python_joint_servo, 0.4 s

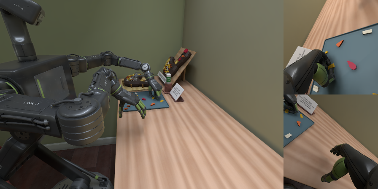R joints 88 10 -88 115 52 -94 91, 400 71 87, -1 0 -100, 98 20 -1, 88, tips 15 -5 124, 21 98 125, 4 98 126, -12 99 122, -28 99 105. L joints 80 75 -93 83 115 -50 -47, 489 421 0, -2 1 -100, -73 68 2, 3, tips 18 -33 106, 18 -60 107, 7 -44 72, -10 -41 63, -21 -40 57. Torso joints 345. Base. Camera 538 -524 461, -13 90 -41, 99 13 -4
right.servo_j([1.529, 0.175, -1.531, 2.004, 0.906, -1.641, 1.590])
right.gripper.move(0.088)
right.move_thumb(0.015, -0.005, 0.124)
right.move_index(0.021, 0.098, 0.125)
right.move_middle(0.004, 0.098, 0.126)
right.move_ring(-0.012, 0.099, 0.122)
right.move_little(-0.028, 0.099, 0.105)
left.servo_j([1.391, 1.312, -1.615, 1.456, 2.000, -0.865, -0.816])
left.gripper.move(0.003)
left.move_thumb(0.018, -0.033, 0.106)
left.move_index(0.018, -0.060, 0.107)
left.move_middle(0.007, -0.044, 0.072)
left.move_ring(-0.010, -0.041, 0.063)
left.move_little(-0.021, -0.040, 0.057)
torso.move(0.345)
base.move(0.000, 0.000, 0.000)

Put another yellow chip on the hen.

right.servo_j([1.530, 0.175, -1.531, 2.006, 0.906, -1.642, 1.591])
right.move_middle(0.004, 0.099, 0.125)
right.move_little(-0.028, 0.100, 0.105)
left.servo_j([1.441, 1.445, -1.588, 1.535, 1.911, -0.921, -0.660])
left.gripper.move(0.000)
left.move_thumb(0.018, -0.036, 0.105)
left.move_index(0.018, -0.055, 0.106)
left.move_middle(0.007, -0.044, 0.067)
left.move_ring(-0.010, -0.041, 0.059)
left.move_little(-0.020, -0.041, 0.054)
